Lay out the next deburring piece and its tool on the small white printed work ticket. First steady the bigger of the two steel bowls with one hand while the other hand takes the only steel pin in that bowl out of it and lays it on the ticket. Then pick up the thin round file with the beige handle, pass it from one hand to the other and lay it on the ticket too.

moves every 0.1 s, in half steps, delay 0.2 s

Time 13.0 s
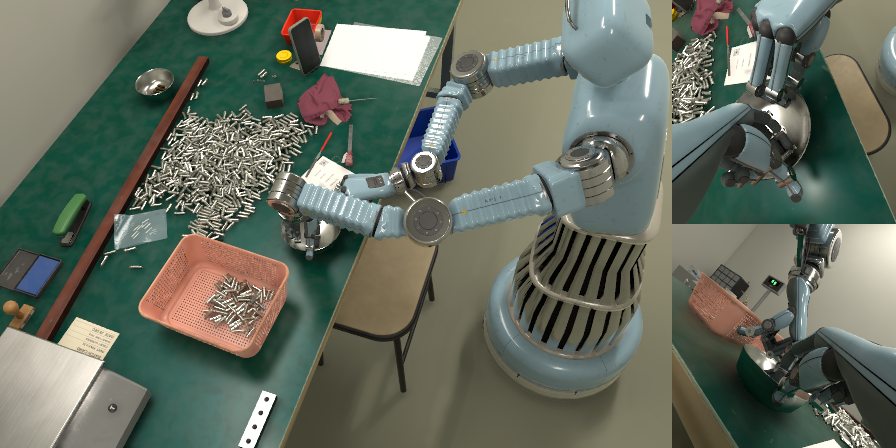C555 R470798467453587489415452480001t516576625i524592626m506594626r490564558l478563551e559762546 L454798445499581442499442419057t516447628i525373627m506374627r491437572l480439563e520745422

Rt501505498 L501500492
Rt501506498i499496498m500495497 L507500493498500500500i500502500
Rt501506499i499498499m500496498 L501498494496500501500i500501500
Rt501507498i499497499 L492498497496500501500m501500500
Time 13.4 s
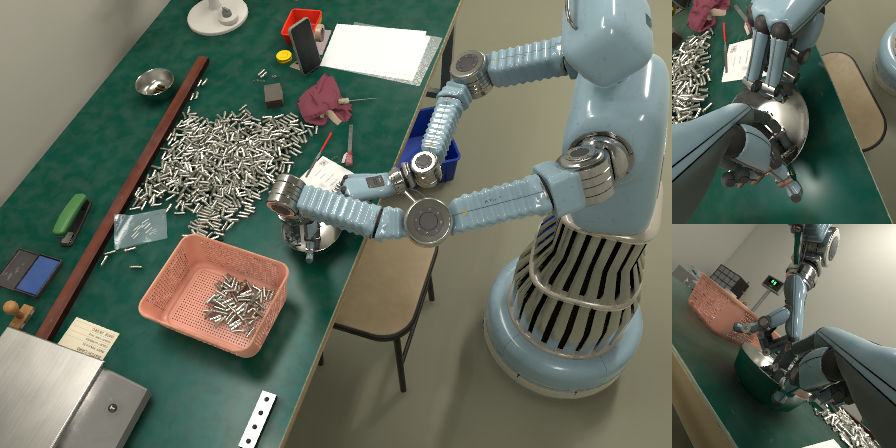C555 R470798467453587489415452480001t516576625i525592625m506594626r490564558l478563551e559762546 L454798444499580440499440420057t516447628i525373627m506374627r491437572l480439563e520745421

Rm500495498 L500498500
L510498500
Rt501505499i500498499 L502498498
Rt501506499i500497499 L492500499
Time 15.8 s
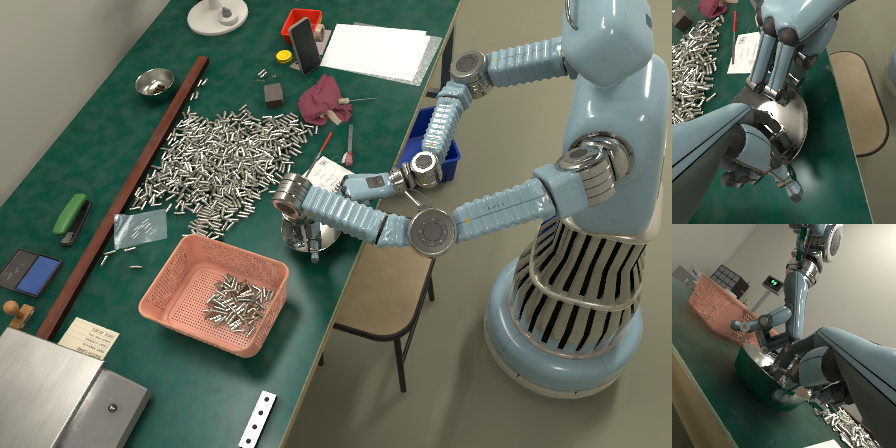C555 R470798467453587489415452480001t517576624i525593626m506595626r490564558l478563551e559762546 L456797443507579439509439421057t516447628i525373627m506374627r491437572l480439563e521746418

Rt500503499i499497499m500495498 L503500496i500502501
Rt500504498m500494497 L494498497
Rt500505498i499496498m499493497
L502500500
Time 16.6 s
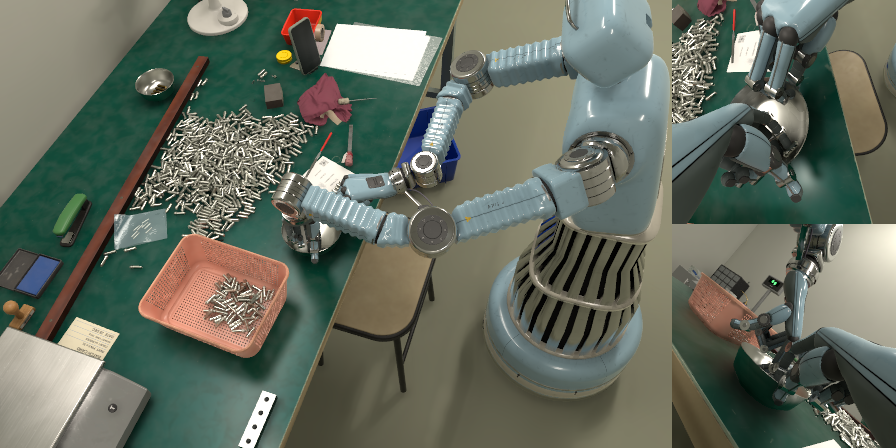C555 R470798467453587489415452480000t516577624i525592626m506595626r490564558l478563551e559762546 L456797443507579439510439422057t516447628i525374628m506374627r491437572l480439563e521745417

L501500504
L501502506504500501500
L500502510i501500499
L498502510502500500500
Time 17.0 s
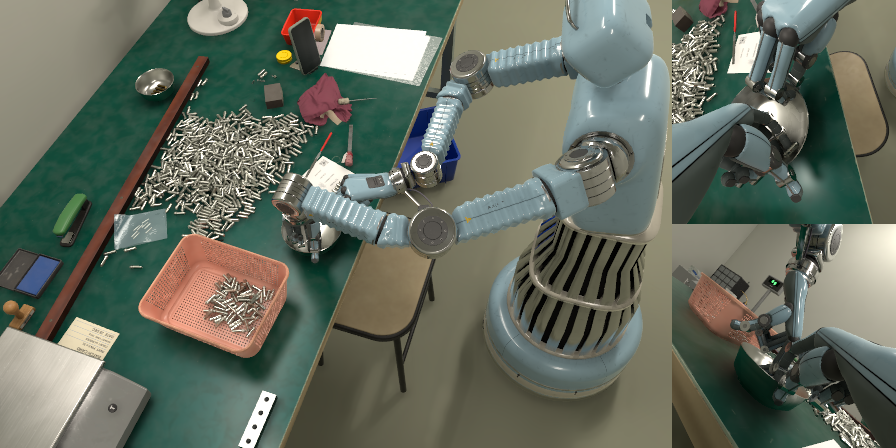C555 R470798467453587489415452480000t516577624i525592626m506595626r490564558l478563551e559762546 L456798444507580441510440420056t516447628i525375628m506374627r491437572l480439563e521746417

Rt501503499i499497499m500494497 L498500510i500499500
Rt501501500m500495498 L501498508
Ri499498499 L501498508
hold
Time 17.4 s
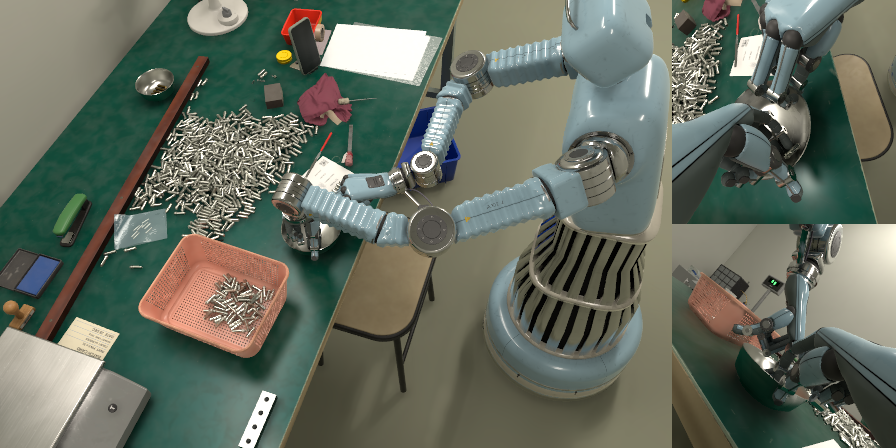C555 R470798467453587489415452480001t516576624i525593626m506595625r490564558l478563551e559762546 L456798446507581441510441420057t516447628i526374628m506374627r491437572l480439563e521746418

Ri500498499m500496498
hold
hold
hold
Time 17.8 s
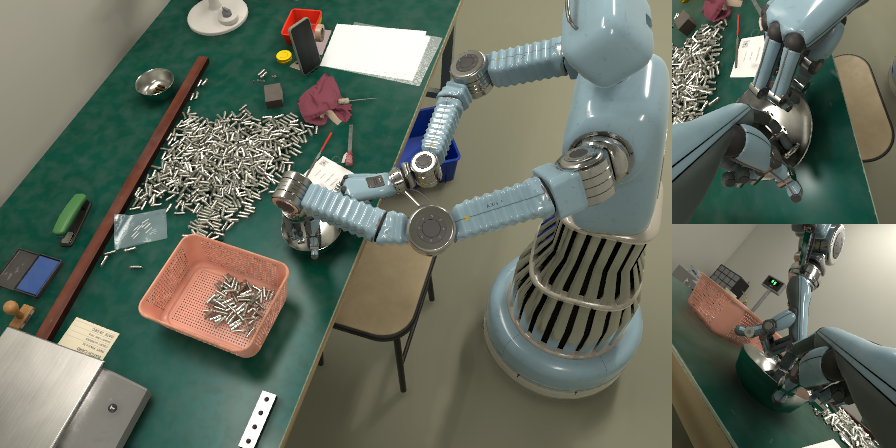C555 R470798467453587489415452480001t516575624i525592625m506594625r490564558l478563551e559762546 L456798447507581441510441420057t516447628i526374628m506374627r491437572l480439563e521746418

L499498506
L498498510
L503500509500490500500
L509500506500480500500
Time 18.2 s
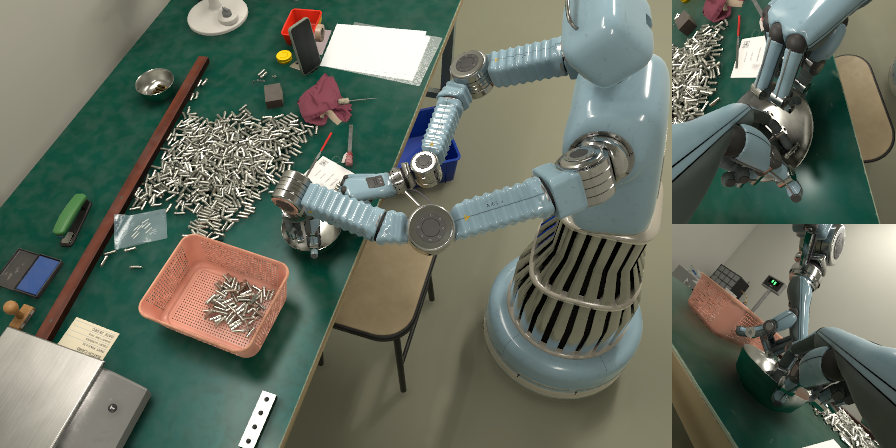C555 R470798467453587489415452480001t517575624i525592625m506594625r490564558l478563551e559762546 L456798448507581441510441420057t516447628i526374628m506374627r491437572l480439563e521746419

L512498502500476500500
L510500500500476500500
L506500499502486500500
L505500497
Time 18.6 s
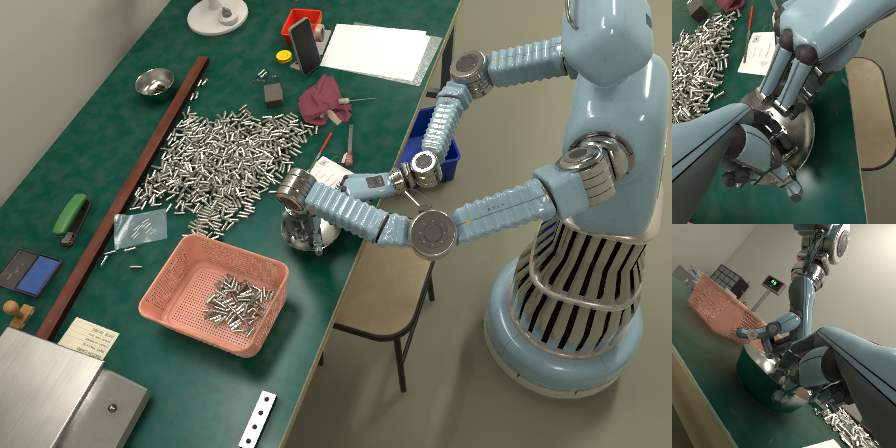C555 R470798467453587489415452480001t517575624i525592625m506594625r490564558l478563551e559762546 L458798448516581443523441423057t516447628i526374628m506374627r491437572l480439563e522748415

L502498498500500500500
hold
hold
L502500498
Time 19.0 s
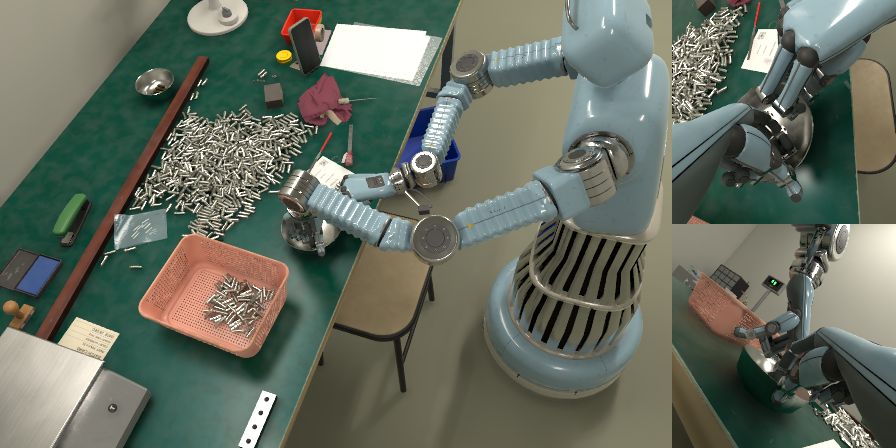C555 R470798467453587489415452480001t517575624i525593625m506594625r490564558l478563551e559762546 L458798448517581444525441423057t516447628i526374628m506374627r491437572l480439563e523748414

L503500494
L504500490
L506500489m501500500
L508500489
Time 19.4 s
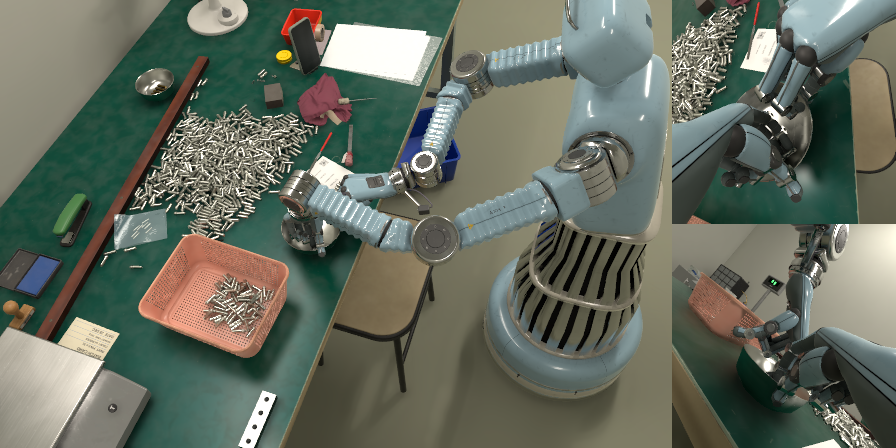C555 R470798467453587489415452480001t517575624i525592625m506594625r490564558l478563551e559762546 L459798447517581444524441423057t516447628i526374628m506374627r491437572l480439563e523748413

L508500491
Rt500505498i499498499 L501498492498500500500
Rt500506498i499497499m500495497 L497498491496500497500i500501500
Rt500507498m500494497 L503498492
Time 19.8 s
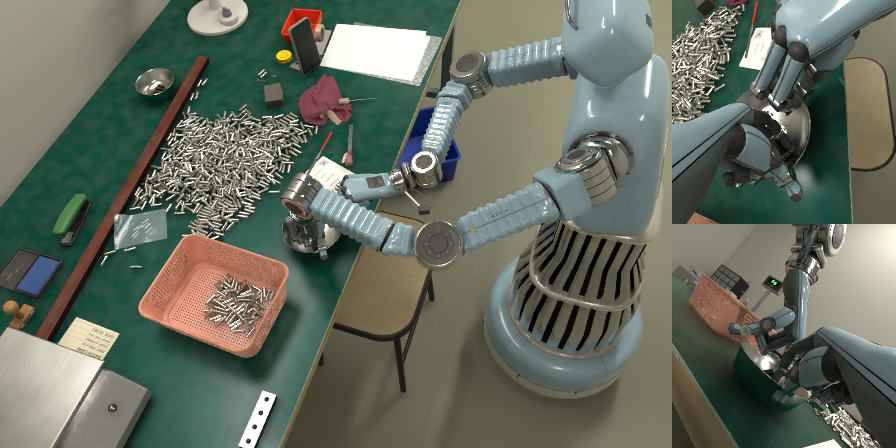C555 R470798467453587489415452480001t516575624i525592625m506594625r490564558l478563551e559762546 L460798445517581444525441423057t516447628i526373628m507374627r491437572l480439563e524749411

Ri499496499m499493497 L509500495498500500500
L505500495496500499500i500502500
L497500495
L498500498496500499500
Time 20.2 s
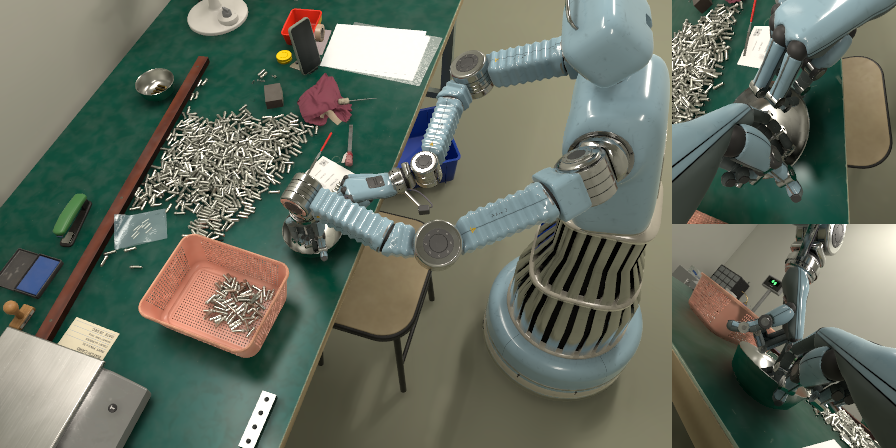C555 R470798467453587489415452480000t516577624i524592625m506595626r490564558l478563551e559762546 L460798444518580442524440424057t516447628i526373627m507374627r491437572l480439563e523748411

Li500502500
hold
L502500500m499500500
hold
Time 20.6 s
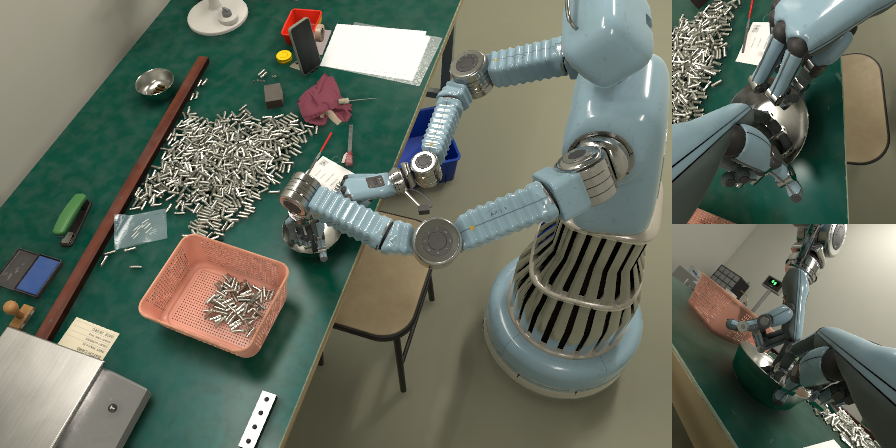C555 R470798467453587489415452480000t516577624i524592625m506595626r490564558l478563551e559762546 L460798444519579441524438425057t516447628i526374627m507374627r491437572l480439563e523748412

hold
L506498501
L508500501i500500501
Rt501505498m500492496 L500500498
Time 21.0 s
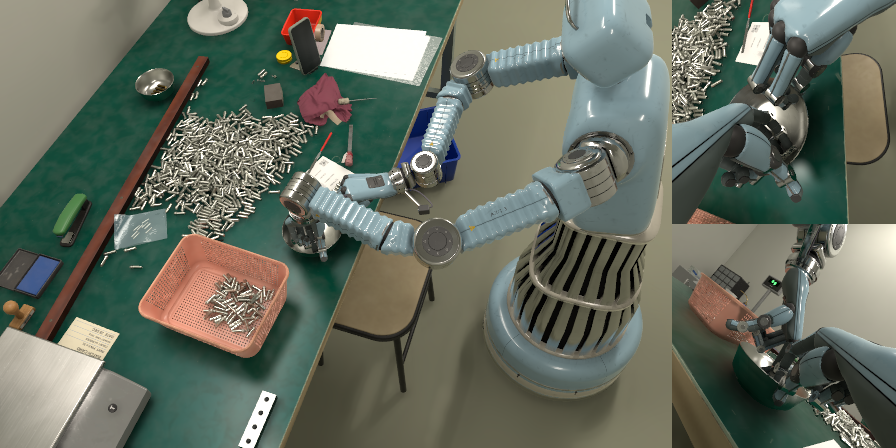C555 R470798467453587489415452480000t516577624i524592625m506595626r490564558l478563551e559762546 L460798444518579441524438425057t516447628i526375627m506373627r491437572l480439563e523748412

L494500497
L500500498
L508500501
L502500498
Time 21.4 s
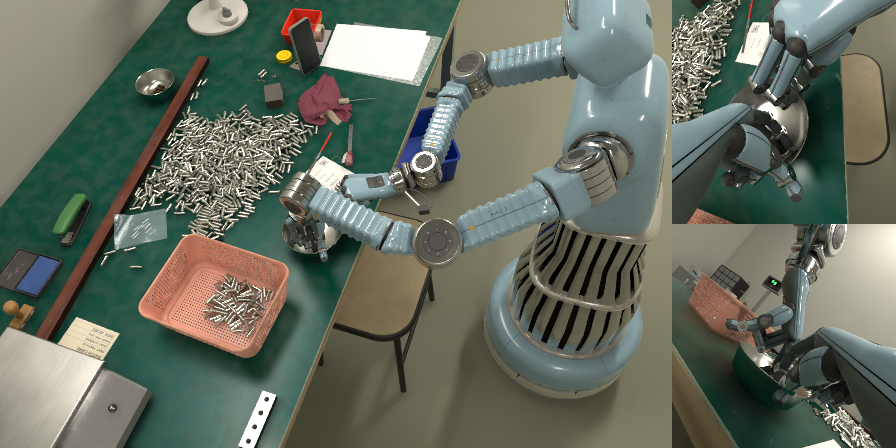C555 R470798467453587489415452480000t516577624i524592625m506595625r490564558l478563551e559762546 L460798444518579441524438425057t516447628i526374628m506373627r491437572l480439563e523748412

L494500497
Li500499500
L502500500
L504500501
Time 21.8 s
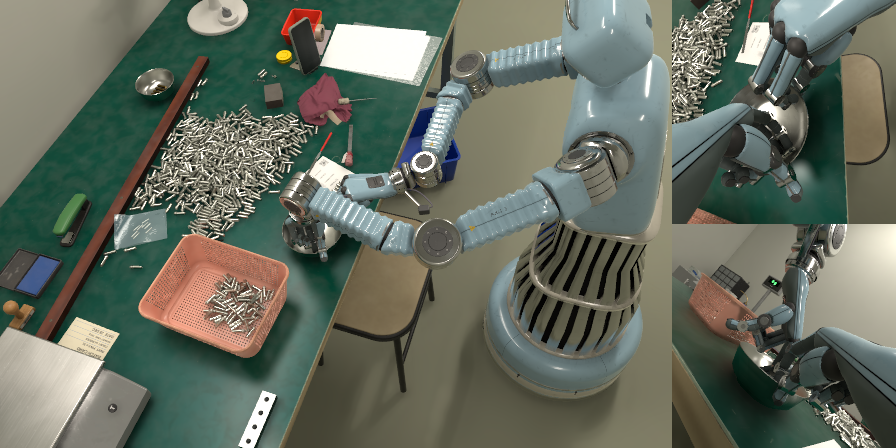C555 R470798467453587489415452480000t516577624i524592625m506595625r490564558l478563551e559762546 L460798444519579441524438425057t516447628i526374628m506373627r491437572l480439563e523748412

hold
hold
L503498496500494500500
L503496492500488500500
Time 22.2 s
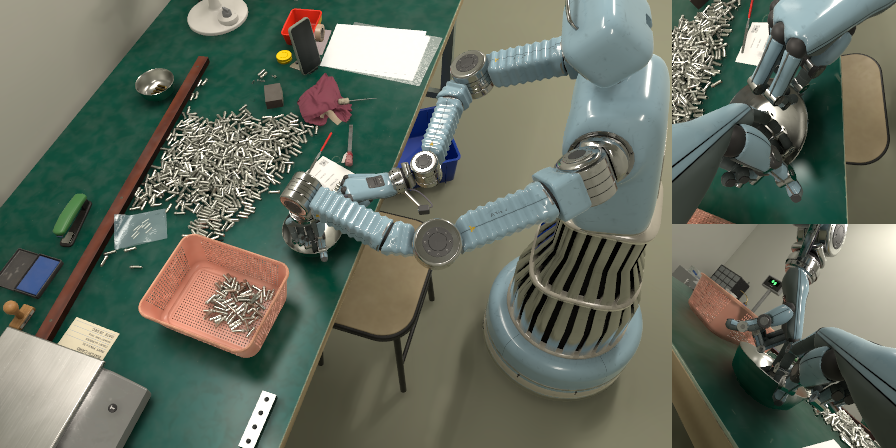C555 R470798467453587489415452480000t516577624i524592625m506595625r490564558l478563551e559762546 L460798444518579441524438425057t516447628i526374628m506373627r491437572l480439563e523748412

L507496493
L511496496i499501499m501501500
L505496495498500500500
L497494495496500497500
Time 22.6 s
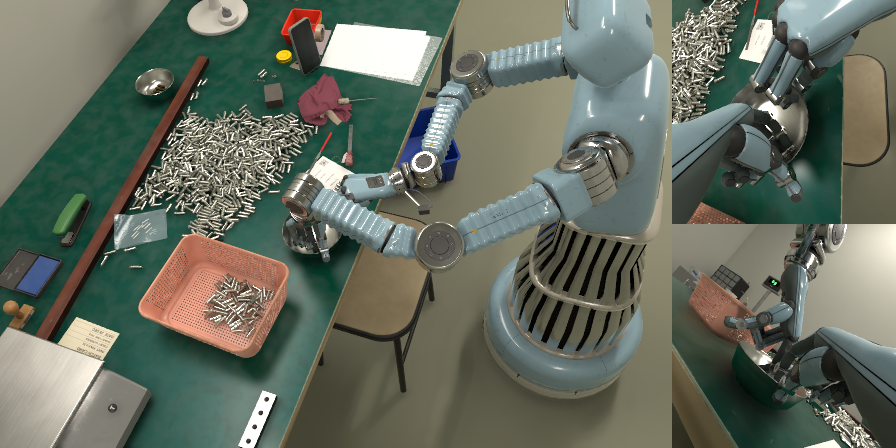C555 R470798467453587489415452480000t516577624i524591625m506595626r490564558l478563551e559762546 L462797443521579442528439426058t516447628i526373627m507373627r491437572l480439563e524748409

L500494500494500497500
L506496503i501501501
L504494503496500499500i501500501m499501501
L498494500496500499500
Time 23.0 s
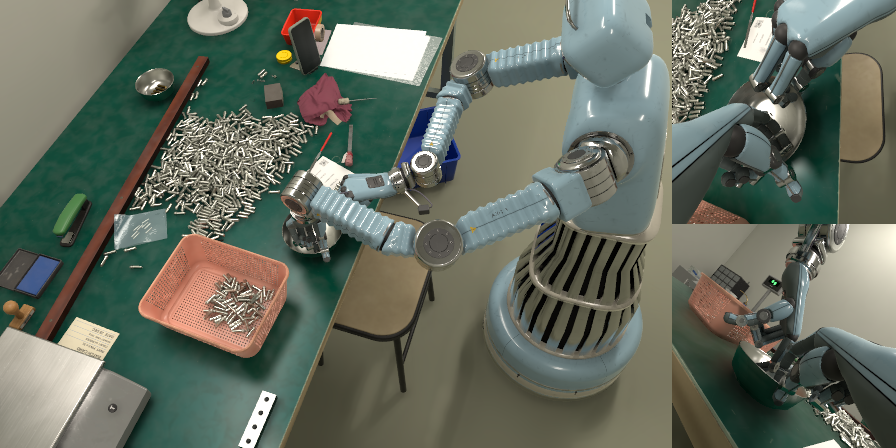C555 R470798467453587489415452480000t516577624i524592625m506595625r490564558l478563551e559762546 L462796442522577440527436428057t516447628i525374627m507373627r491437572l480439563e524747410

hold
L500498498498500500500m500501500
hold
hold
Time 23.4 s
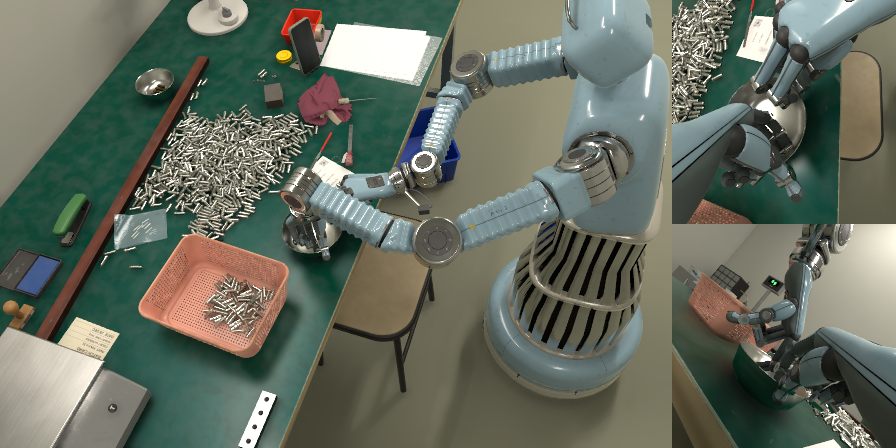C555 R470798467453587489415452480000t516577624i524592625m506595625r490564558l478563551e559762546 L461795442523576439527435429057t516447628i526373627m507373628r491437572l480439563e523747412

L500500500t500494500i500506500m500506500
L500502502t500488499i500512500m500512500
L499500504498498500500t500488499i500499500m500512500
L500500502t500489499i500496500m500512500
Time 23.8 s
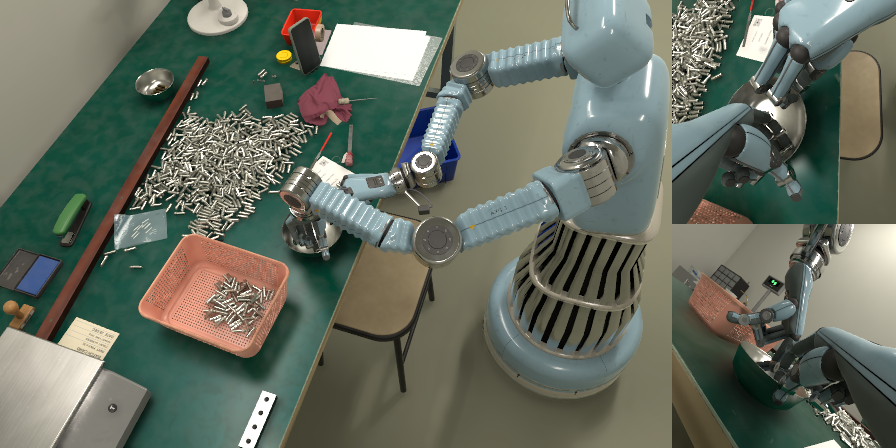C555 R470798467453587489415452480000t516577624i524592625m506595625r490564558l478563551e559762546 L461795443523576439527435429048t516442628i526378627m507378628r491437572l480439563e523747412

L500500502496500499500t500492501m500512500
L500500502t500496501m500505500
L500500502t500497500m499506500
L500500502498500500500t500497500i500502500m499502499
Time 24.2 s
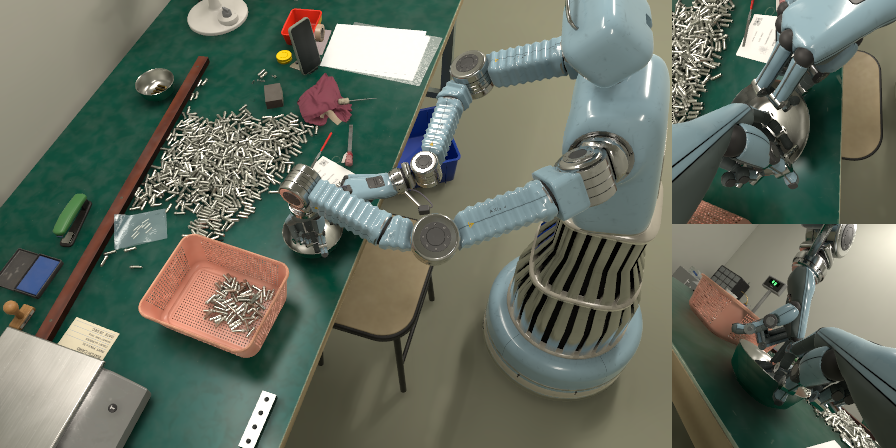C555 R470798467453587489415451480000t516577624i524592625m506596626r490564558l478563551e559762546 L461795444523574437527433430032t516430628i526374627m507388628r491437572l480439563e522746414

L500500502t500491498i499506500m499506498r500500497l500500497
L500500502498500500500t501484496i499512500m500510497r500501496l501500496
L500500502498500500500t501482494i499513499m500512497
L499500504498500500500t501489495i499508499m500508498r500500496l501500496
